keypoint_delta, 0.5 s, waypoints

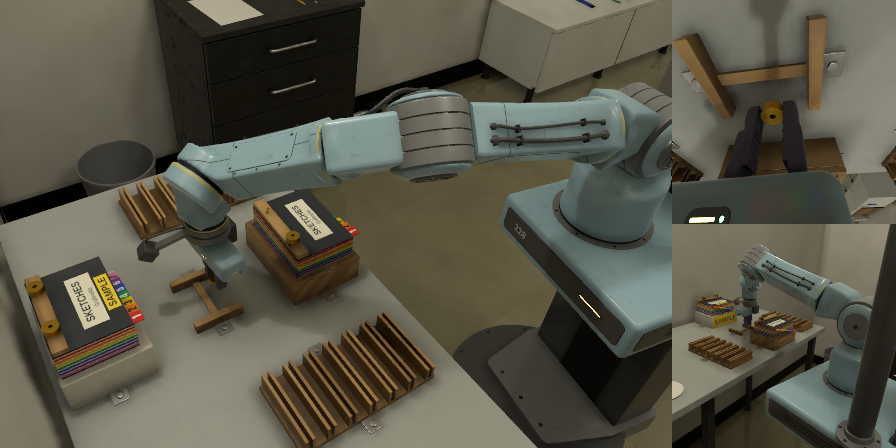R -169 707 651, -1 100 0, -63 -1 78, 20. Base. Camera 1507, 3 67 74, 100 -5 0

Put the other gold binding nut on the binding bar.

R512463512495499526507500474 B500500500
